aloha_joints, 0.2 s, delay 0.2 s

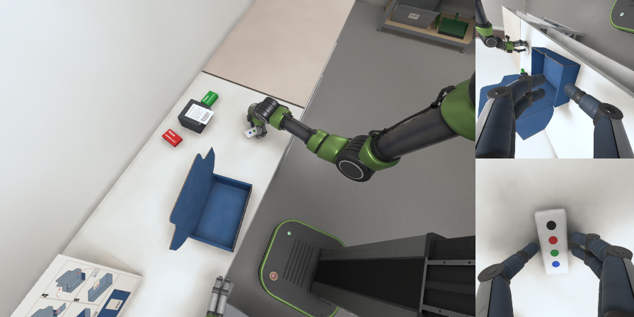R joints 19 5 78 -16 -45 -154, 517 -395 20, 0 0 -100, -80 61 0, 47, tips 0 -32 145, 12 32 147, -12 32 147. L joints 30 -15 116 16 -106 -103, 359 220 172, 19 -81 -56, -14 54 -83, 26, tips 0 22 146, 12 -21 147, -12 -21 146. Torso joints 805. Base. Camera 323 132 903, 21 -37 -91, -90 -43 -4
[0.526, -0.261, 2.031, 0.278, -1.848, -1.795, 0.21, 0.000, 0.022, 0.146, 0.012, -0.021, 0.147, -0.012, -0.021, 0.146, 0.336, 0.079, 1.359, -0.281, -0.788, -2.695, 0.37, 0.000, -0.032, 0.145, 0.012, 0.032, 0.147, -0.012, 0.032, 0.147, 0.805, 0.000, 0.000, 0.000]

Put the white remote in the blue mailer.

[0.526, -0.261, 2.031, 0.278, -1.848, -1.795, 0.21, 0.000, 0.023, 0.145, 0.012, -0.022, 0.147, -0.012, -0.021, 0.147, 0.335, 0.079, 1.354, -0.283, -0.780, -2.691, 0.26, 0.000, -0.027, 0.145, 0.012, 0.023, 0.147, -0.012, 0.025, 0.147, 0.805, 0.000, 0.000, 0.000]
